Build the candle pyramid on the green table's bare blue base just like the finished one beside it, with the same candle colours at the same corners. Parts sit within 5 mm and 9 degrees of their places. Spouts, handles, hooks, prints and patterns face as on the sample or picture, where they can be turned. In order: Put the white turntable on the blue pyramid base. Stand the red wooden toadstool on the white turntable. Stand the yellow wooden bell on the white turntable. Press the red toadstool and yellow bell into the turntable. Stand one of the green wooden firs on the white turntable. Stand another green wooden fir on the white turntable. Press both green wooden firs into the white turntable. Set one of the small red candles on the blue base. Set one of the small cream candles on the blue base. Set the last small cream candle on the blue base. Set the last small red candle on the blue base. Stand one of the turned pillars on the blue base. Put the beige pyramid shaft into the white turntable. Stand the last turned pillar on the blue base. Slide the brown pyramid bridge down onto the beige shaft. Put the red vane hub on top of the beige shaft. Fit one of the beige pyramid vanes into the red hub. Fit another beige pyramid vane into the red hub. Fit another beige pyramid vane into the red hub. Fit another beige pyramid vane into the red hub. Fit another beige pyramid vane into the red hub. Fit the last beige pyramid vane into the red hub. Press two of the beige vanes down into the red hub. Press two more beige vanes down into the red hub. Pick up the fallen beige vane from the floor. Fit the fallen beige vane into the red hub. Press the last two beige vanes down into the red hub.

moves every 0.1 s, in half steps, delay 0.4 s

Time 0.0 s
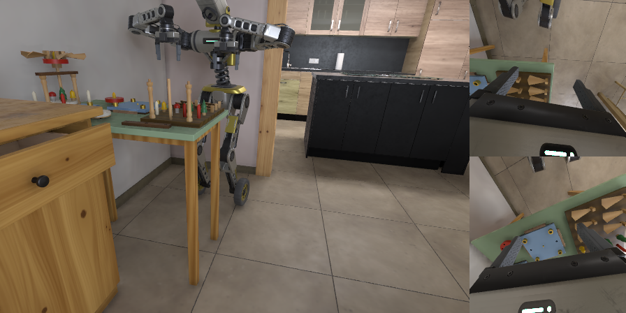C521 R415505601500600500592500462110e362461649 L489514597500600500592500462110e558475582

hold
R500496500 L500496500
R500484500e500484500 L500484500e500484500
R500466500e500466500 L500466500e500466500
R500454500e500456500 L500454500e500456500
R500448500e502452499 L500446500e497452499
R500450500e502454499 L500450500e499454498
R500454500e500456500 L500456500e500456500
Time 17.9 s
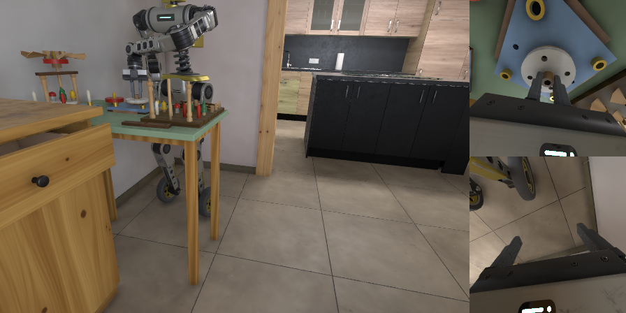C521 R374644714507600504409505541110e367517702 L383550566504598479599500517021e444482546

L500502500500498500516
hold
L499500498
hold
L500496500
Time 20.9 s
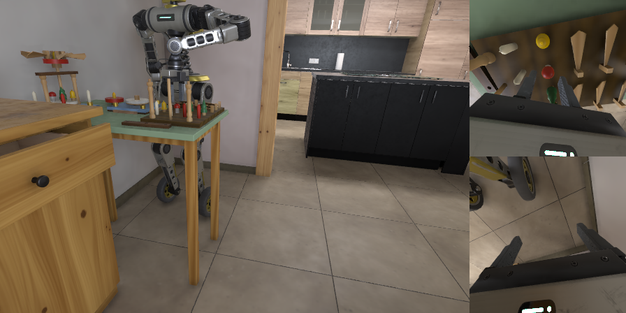C521 R374644714507600504409505541110e367517702 L439546531500600500558500582044e505471551

hold
hold
L500500500500500500460
L500500500500500500460
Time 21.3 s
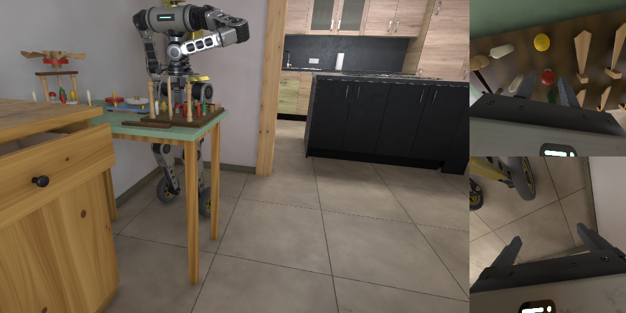C521 R374644714507600504409505541110e367517702 L439553531500600500558500582044e503473551

L500500500500500500474
hold
hold
hold
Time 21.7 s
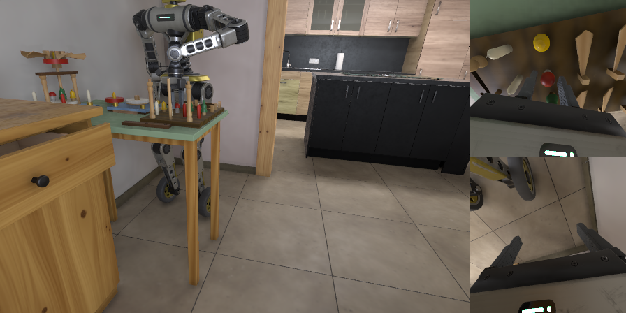C521 R374644714507600504409505541110e367517702 L439553531500600500558500582026e503473551

L500476500
L497450502500498500500
L484424512500490500500
L463412525500480500500
L441424541500468500500
L421446555502458499500
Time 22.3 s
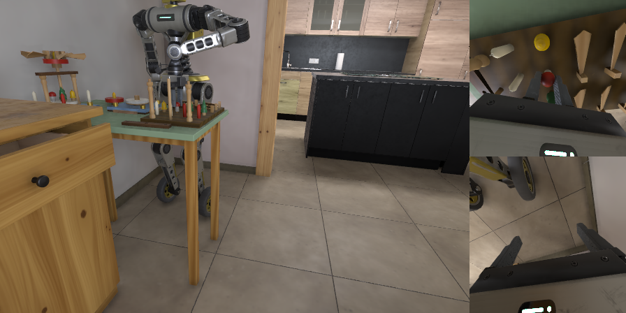C521 R374644714507600504409505541110e367517702 L438546531500600500556500583025e504471551

L409470562502450499500
L404486566500448500500e409518466
L402496567500446500500
L404504566500446500500
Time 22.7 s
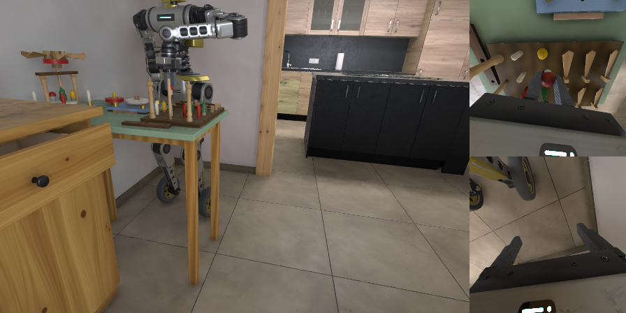C521 R374644714507600504409505541110e367517702 L424531541500600500533500594025e498470547

L404512566500446500500
L405516567500446500500
L405518567500448500500
L409522562498450501500
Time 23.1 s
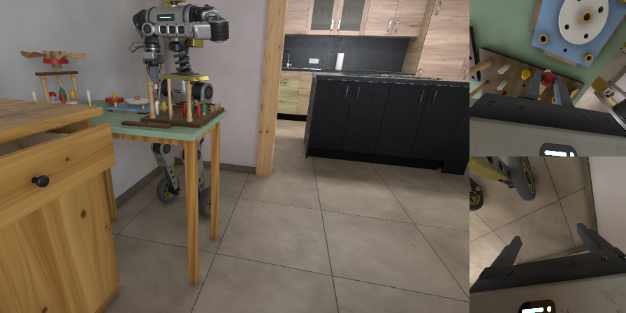C521 R374644714507600504409505541110e367517702 L406530554501600500499500600025e476475542

L424526551499458503500
L444528539501468502500
L470530523500482500500
L489530509500492500500
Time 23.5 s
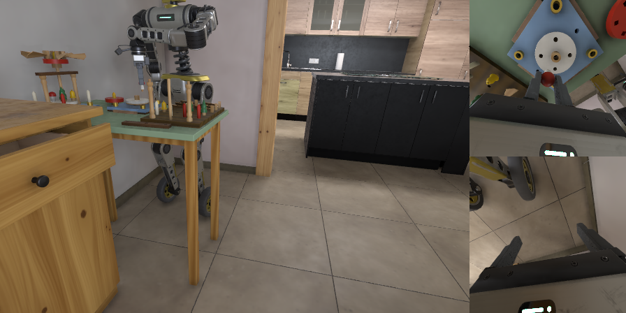C521 R374644714507600504409505541110e367517702 L386535569502600500461501592025e453483544

L498520501
hold
hold
hold
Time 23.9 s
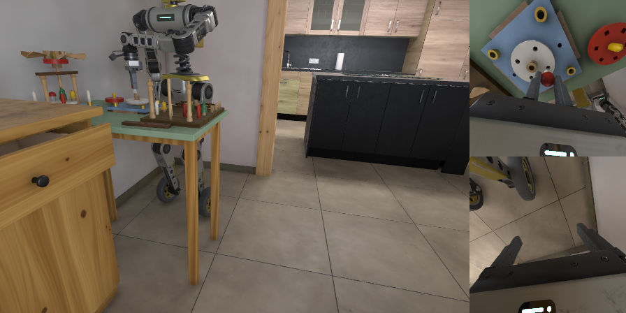C521 R374644715507600504409505541110e367517702 L378541574501600500447500585025e444487549

L502504499
L501506497503500501500
L501510497
L500510500502500499500
L500508500
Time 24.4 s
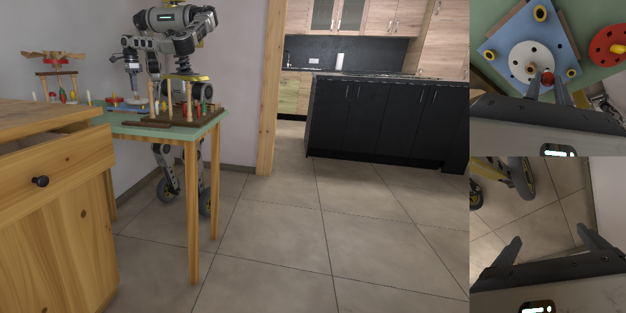C521 R374644714507600504409505541110e367517702 L378542574501600500447500585025e445488549

L500506500
hold
hold
hold
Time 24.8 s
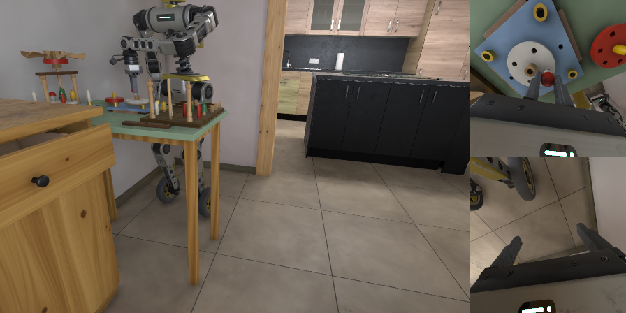C521 R374644714507600504409505541110e367517702 L378544574501600502447499585025e445489549

L502502499500500500511
hold
L500502500
hold
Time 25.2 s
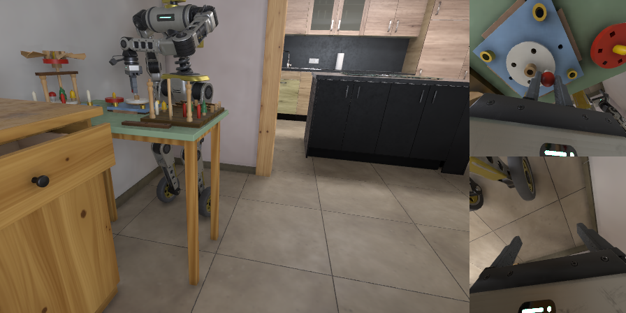C521 R374644715507600504409505541110e367517702 L378544574501600502447499585025e445489549

L500488500
L500466500
L502452499
L505452497
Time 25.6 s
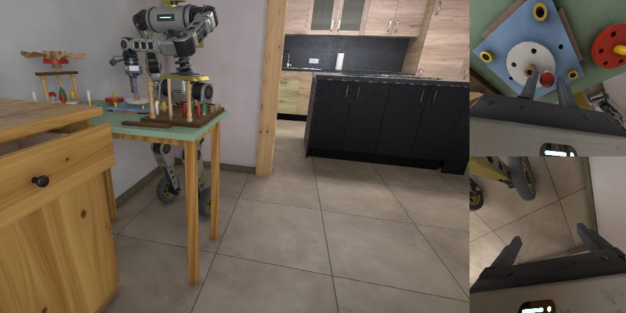C521 R374644714507600504409505541110e367517702 L378544574501600502447499585036e445489549

L522466482
L544484461
L566500443498500501500
L579510433
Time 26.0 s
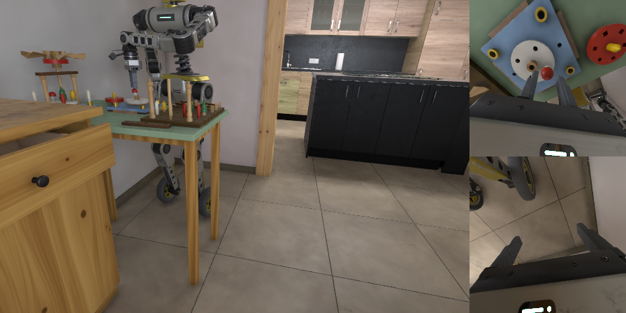C521 R374644714507600504409505541110e367517702 L378536574501600502447499585036e445485547

L586516429
L586518426
L586520426498500501500
L587520428
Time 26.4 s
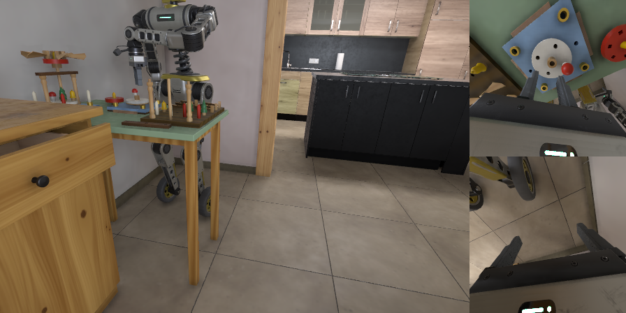C521 R374644714507600504409505541110e367517702 L391535562500600501447499585036e461483544

L582522431
L575522435
L560522449498500501500
L540522466
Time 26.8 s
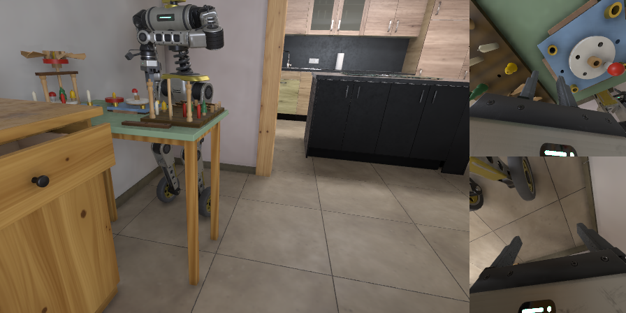C521 R374644714507600504409505541110e367517702 L410539546500600501447499585036e482480544

L520516483
L507508493
hold
hold
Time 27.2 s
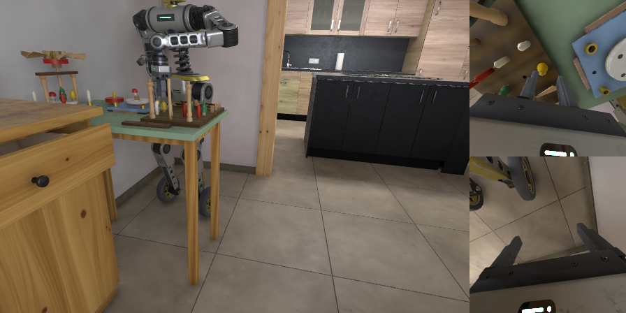C521 R374644714507600504409505541110e367517702 L424544534499600500447500585036e494478548

hold
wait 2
L498500501
hold
L498500501
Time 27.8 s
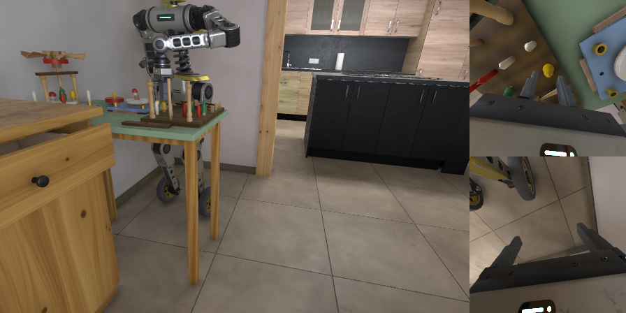C521 R374644714507600504409505541110e367517702 L424545534499600500447500585036e494478548

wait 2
L500518500
L500536500499500498500
L501540502
L500532500
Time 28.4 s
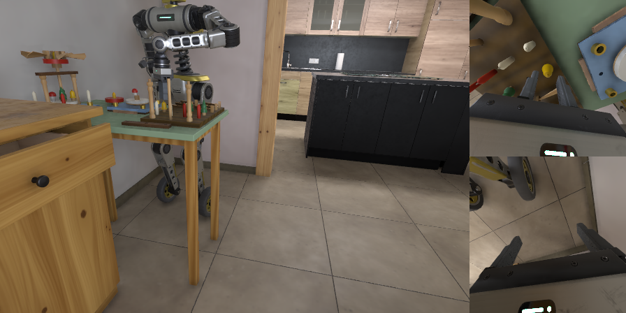C521 R374644714507600504409505541110e367517702 L424545534499600500447500585036e494478548

L500518500
L500506500
hold
L500500500500500500463
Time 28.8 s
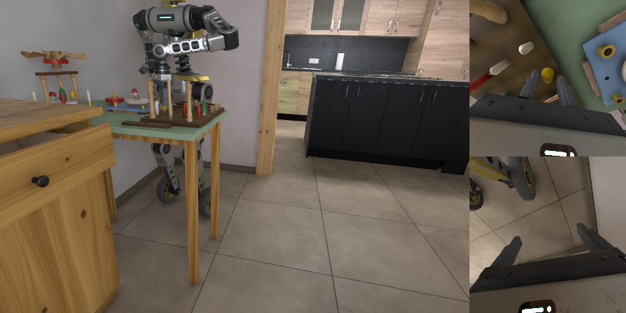C521 R374644714507600504409505541110e367517702 L424552534500600499447500585036e493481548

hold
hold
hold
hold
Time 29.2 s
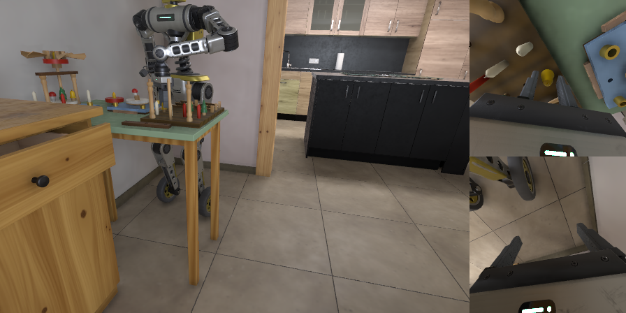C521 R374644714507600504409505541110e367517702 L424553534500600499447501585024e492481548

hold
L500482500
L497464502
L480462512
L458468528
L433470543
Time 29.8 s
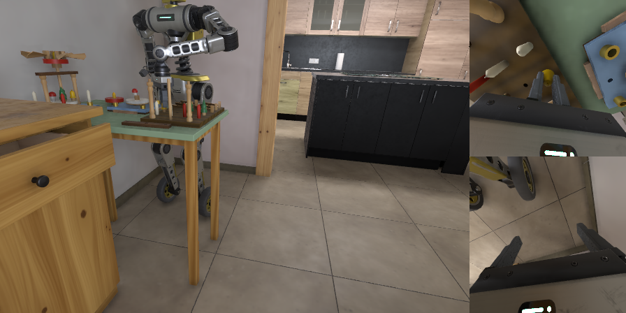C521 R374644714507600504409505541110e367517702 L424552534500600499447500585018e493481548

L414472555e426508479
L406478562
L406482562
L415488557501500502500
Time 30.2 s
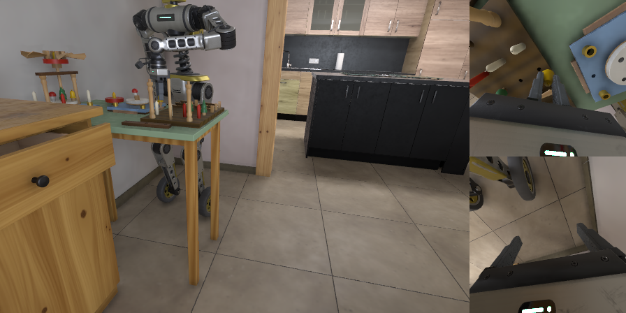C521 R374644714507600504409505541110e367517702 L415544540500600499447500585018e486481546

L426492548
L448504534
L469512519
L488510507
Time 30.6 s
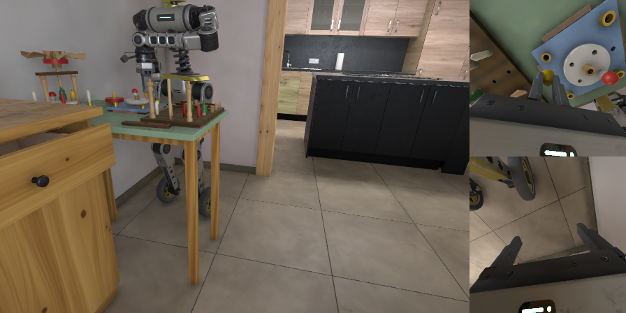C521 R374644715507600504409505541110e367517702 L395540553500600500447500585018e467483544

hold
hold
hold
hold
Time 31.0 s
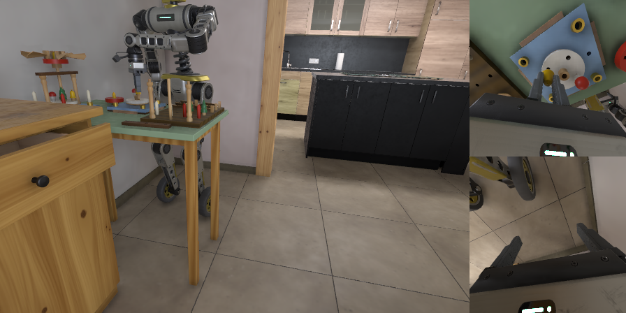C521 R374644714507600504409505541110e367517702 L388541558500600500447500585018e459485545

L502502499
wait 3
L502504499
L503508501
L501510502
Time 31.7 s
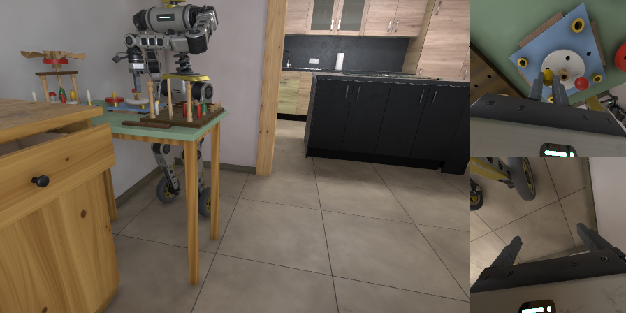C521 R374644714507600504409505541110e367517702 L388542558499600500447500585018e459485545

L500510500
L500508500
L500506500
L500504500
hold
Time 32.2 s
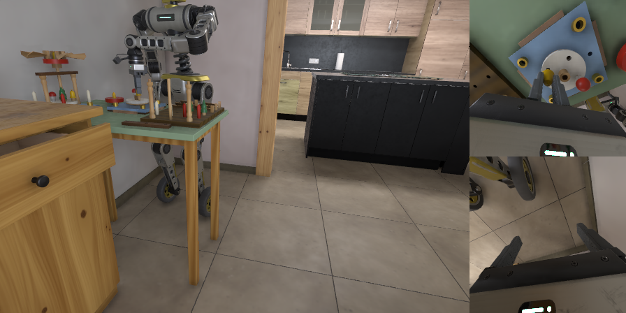C521 R374644714507600504409505541110e367517702 L388543558499600500447500585018e459486545

hold
L500502500502500499511
hold
hold
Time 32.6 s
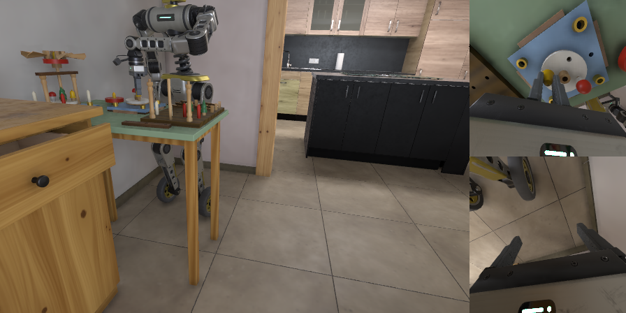C521 R374644715507600504409505541110e367517702 L388544558499600500447500585018e459486545

hold
L498490501
L500472500
L499456503497500499500
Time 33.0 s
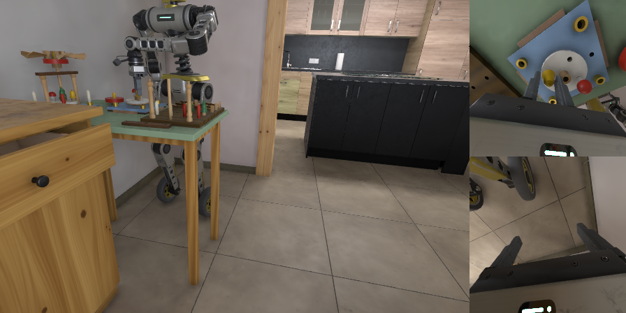C521 R374644714507600504409505541110e367517702 L388544558500600500447500585029e459487545

L496452505
L489462516496498498535
L479484531491498494500
L477504535491500494500
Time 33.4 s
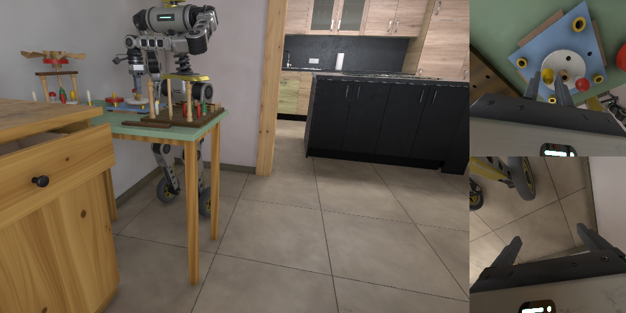C521 R374644714507600504409505541110e367517702 L388540558500600500447500585029e459484544

L482516525492500495500
L492516514
L497508507
hold
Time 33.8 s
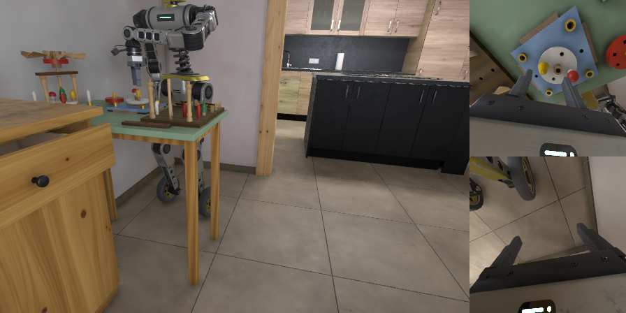C521 R374644715507600504409505541110e367517702 L385534563503600495446505584064e451483545

hold
L500506500500502500500
L498510501
L498514501
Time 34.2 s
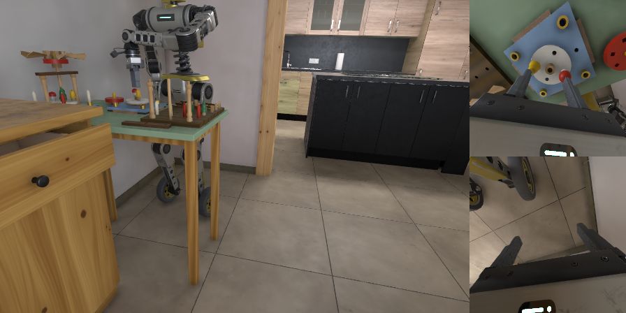C521 R374644714507600504409505541110e367517702 L383537566504600493446508584064e449484546

L501516502499500498500
L504524502
L503530501
L504530500
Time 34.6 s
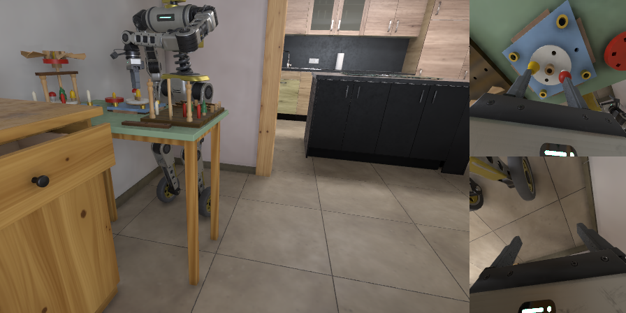C521 R374644714507600504409505541110e367517702 L383538566504600493447508584064e449485546

L505532501
L505532501501498497500
hold
hold
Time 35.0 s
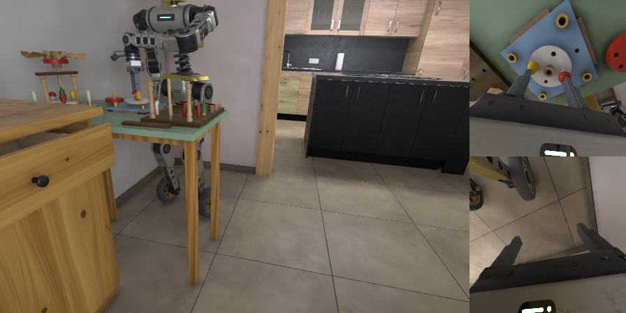C521 R374644715507600504409505541110e367517702 L383540566504600492447509584064e449486547

hold
L504516500
L504498500
L507482496502498499500
L514466492501492502500
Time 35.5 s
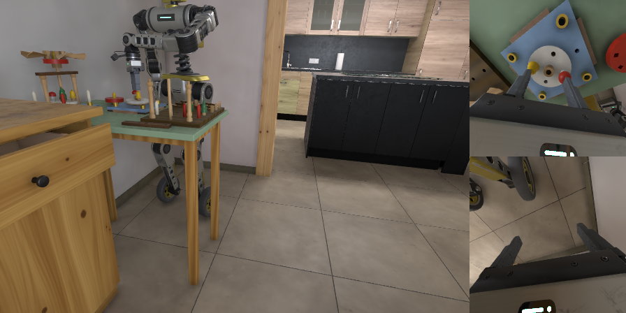C521 R374644714507600504409505541110e367518702 L383540566504600491447510584064e448486547

L540470478499474503500
L570484462500456504500
L594496450501442506500
L605502445501434506474
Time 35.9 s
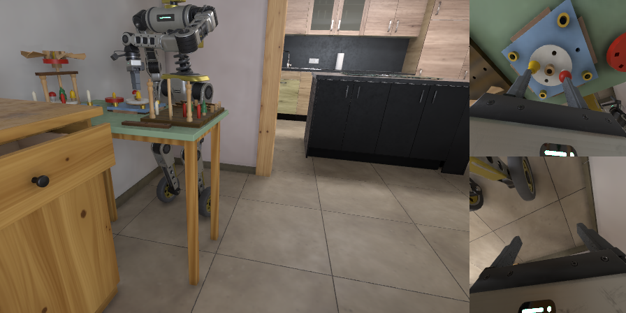C521 R374644714507600504409505541110e367518703 L384537566505600492445509583064e450484546

L608506443500432504500
L608508443500432504500
L608508443500432504500
L608508443502432503500
